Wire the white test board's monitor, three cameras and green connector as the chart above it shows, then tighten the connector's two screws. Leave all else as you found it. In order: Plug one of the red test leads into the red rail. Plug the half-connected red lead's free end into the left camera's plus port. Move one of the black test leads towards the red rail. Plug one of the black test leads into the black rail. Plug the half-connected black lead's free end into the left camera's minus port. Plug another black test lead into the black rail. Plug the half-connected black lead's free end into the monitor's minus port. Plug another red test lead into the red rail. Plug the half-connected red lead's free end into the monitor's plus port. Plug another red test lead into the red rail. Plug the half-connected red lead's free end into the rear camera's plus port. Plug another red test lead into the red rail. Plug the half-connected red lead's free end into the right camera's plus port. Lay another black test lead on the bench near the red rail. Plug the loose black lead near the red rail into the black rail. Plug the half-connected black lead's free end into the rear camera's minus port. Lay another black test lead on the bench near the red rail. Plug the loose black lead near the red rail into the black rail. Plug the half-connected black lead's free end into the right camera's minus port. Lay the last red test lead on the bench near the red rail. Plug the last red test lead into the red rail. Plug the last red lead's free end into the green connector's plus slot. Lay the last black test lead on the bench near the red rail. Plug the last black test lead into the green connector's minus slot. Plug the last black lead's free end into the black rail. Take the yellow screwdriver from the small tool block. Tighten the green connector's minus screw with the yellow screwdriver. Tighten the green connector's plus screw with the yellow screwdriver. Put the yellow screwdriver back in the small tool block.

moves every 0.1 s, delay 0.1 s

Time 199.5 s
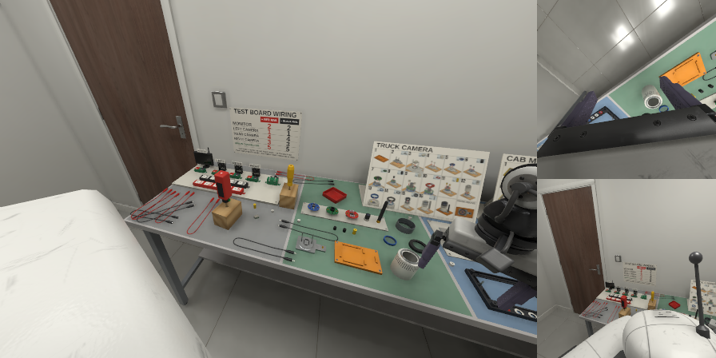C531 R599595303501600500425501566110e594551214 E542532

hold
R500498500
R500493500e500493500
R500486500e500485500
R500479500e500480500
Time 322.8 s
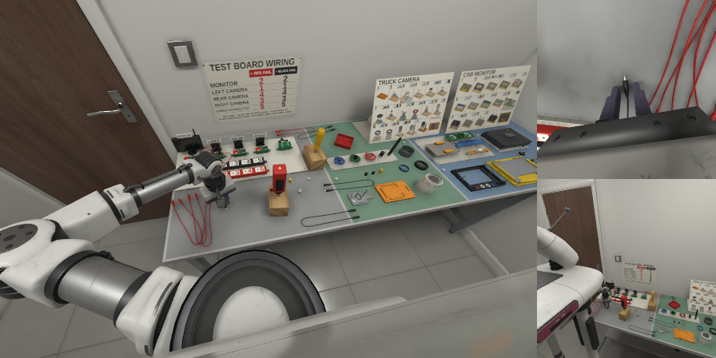C552 R458658343500600500417500444022e411574270 E489552

R496474505488500492500
R494489508481500487500
R494498509477500485500
R494502508477500485500
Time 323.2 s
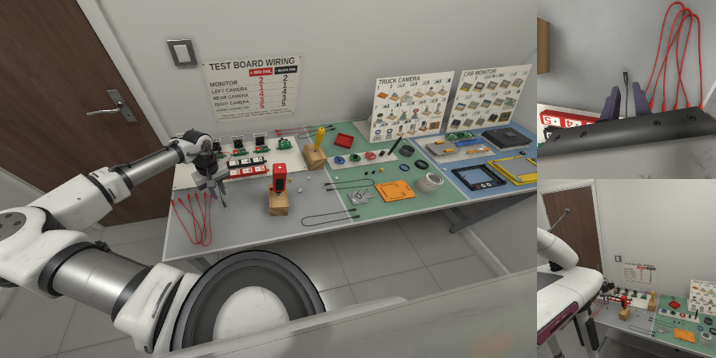C552 R456646345511598483417500444022e413570275 E489552

R495504506479500486500
R496506505482500489500
R497511504488500493500e511514522
R498514503493500496500e508511514
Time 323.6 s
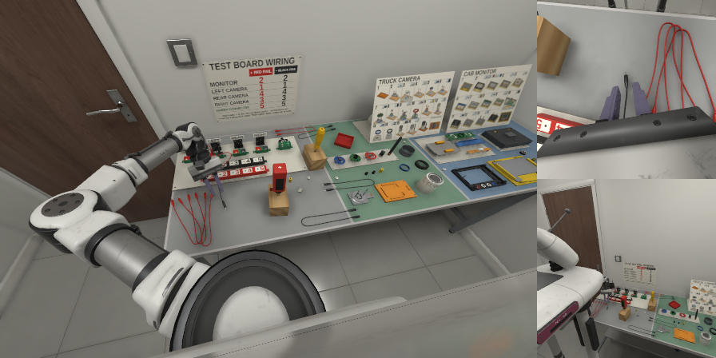C552 R454647348531583454417500444022e418579289 E489552

R499509501497500498500e504507507
hold
hold
hold
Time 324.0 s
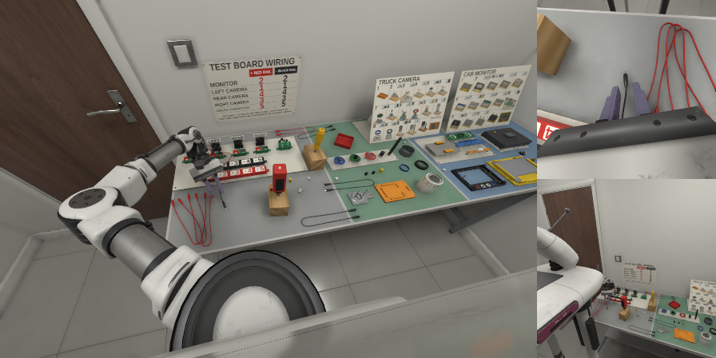C552 R454651349535579449417500444022e420583293 E489552

hold
hold
hold
hold
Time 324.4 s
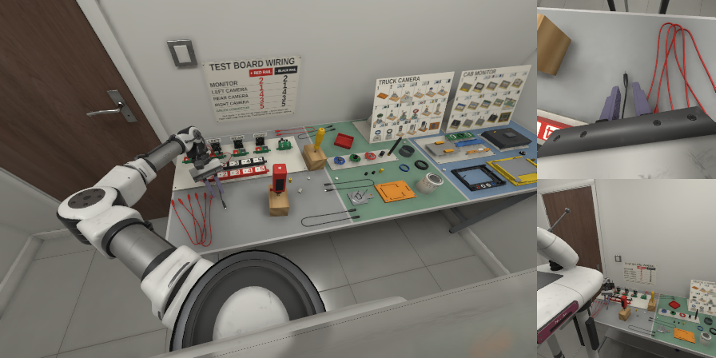C552 R454651349535579449417500444022e420583292 E489552

R507508492500505500500
R513517485500509500500
R511521486500507500500
R507520491500504500500
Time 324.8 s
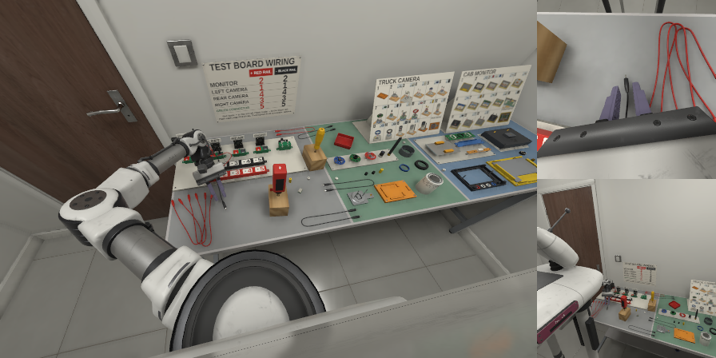C552 R457655346531579447414500449022e420584292 E489552

R503515496500502500500
R501508499
R500505500
R500504500
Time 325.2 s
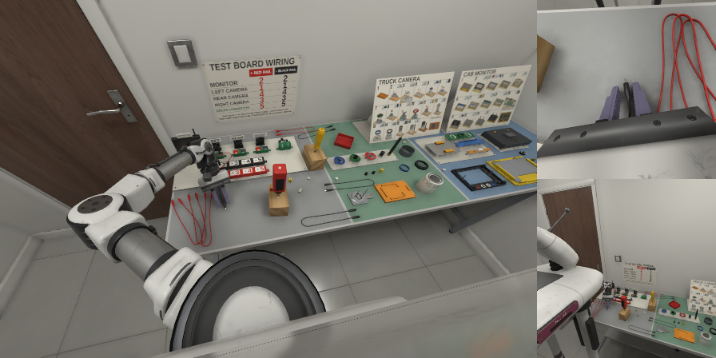C552 R458661343529579446412500453022e420588292 E489552

hold
hold
R500501499
R500500499e499496499
hold
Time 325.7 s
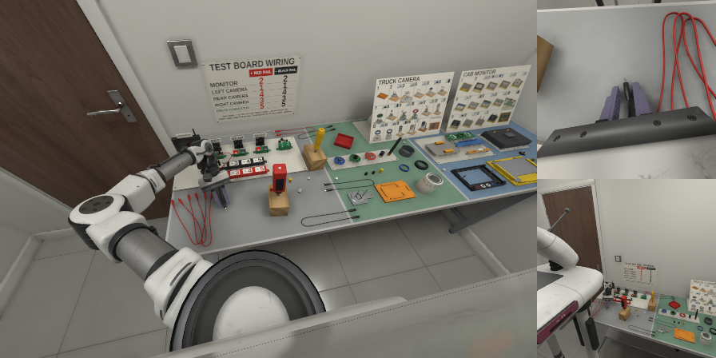C552 R458662343529579446412500453022e420588292 E489552

hold
hold
hold
R500500500500500500478
hold
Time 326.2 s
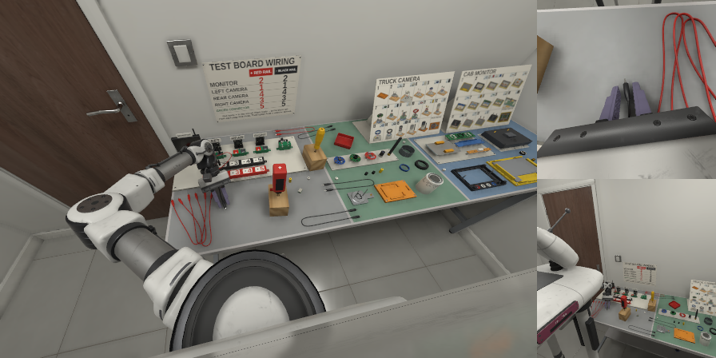C552 R458661343529579446412500453022e420587292 E489552

hold
hold
hold
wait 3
R500487500
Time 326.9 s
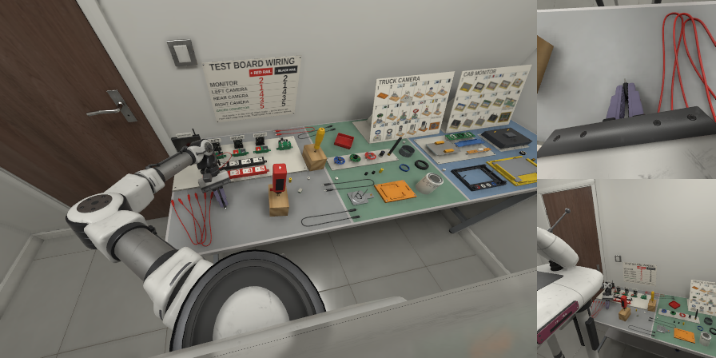C552 R458661343529579446412500453008e420587292 E489552

R500473500502500501500
R499460501506500503500e492472488
R498453503510500505500
R489455516516501508500
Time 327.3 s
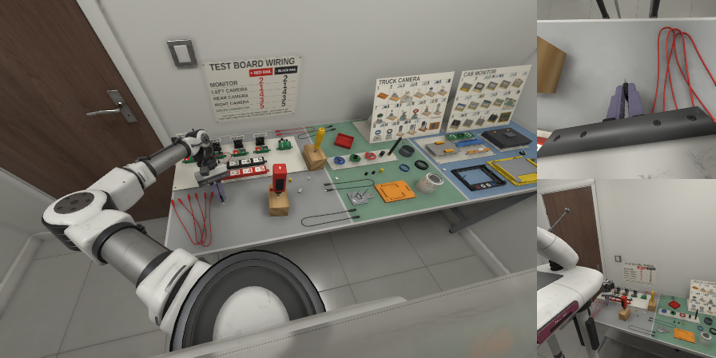C552 R458649343526583451412500453008e418581289 E489552

R478463531520501510500e497467489
R471472541522501511500
R467480546523500512500
R465485549523500512500e501487498
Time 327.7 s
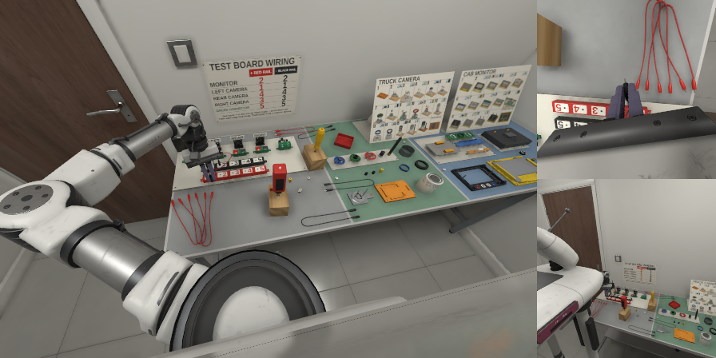C552 R447633360509598483411500454008e416566284 E489552

R464487550523501512500e501490499
R465492550523501512500e500496498
R465497550524501512500e499503499
R464502551524501512500e499507500
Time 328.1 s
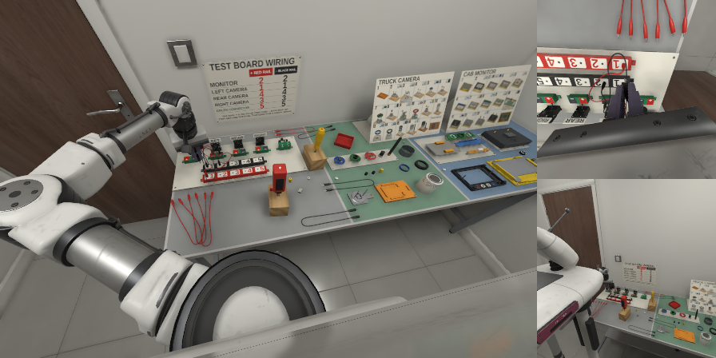C552 R433629379494599512411500454008e417563284 E489552

R465506550524501512500e499512502
R466510549524501512500e499517502
R469514544523501512500e499522503
R481527527517501509500e498526499
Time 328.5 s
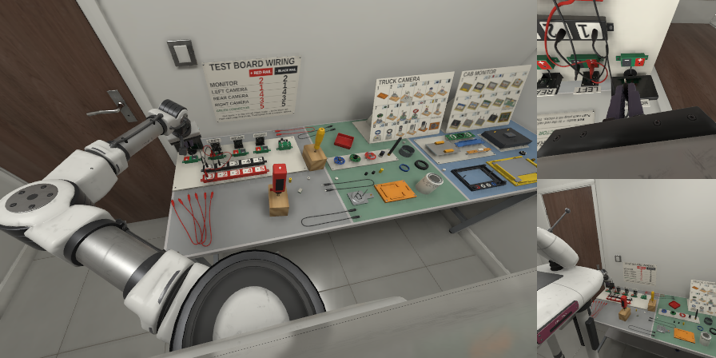C552 R418631400478586545410500456008e417568285 E489552

R494537510511501505500e497526497
R500536502506500502500
R501527500
R501515499
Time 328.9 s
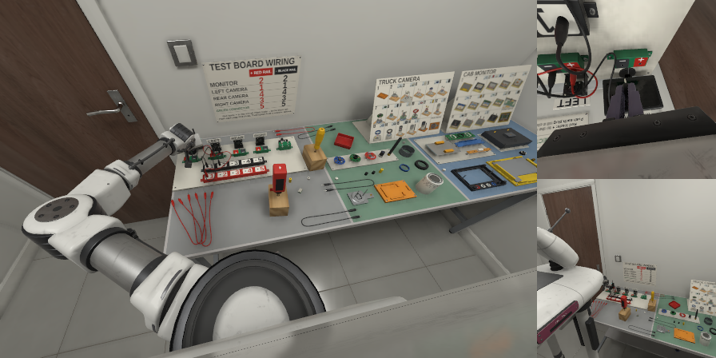C552 R414644405472577557410500456008e416578285 E489552

R500506499
hold
hold
R500504500
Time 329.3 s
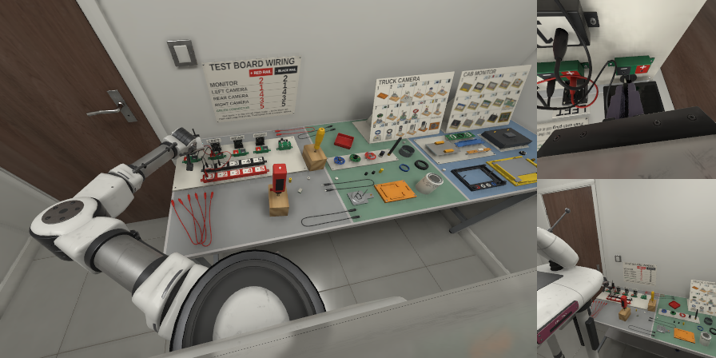C552 R414647405472577557410500456008e416581285 E489552

R500508500
R501508500
R501506500
R500505500
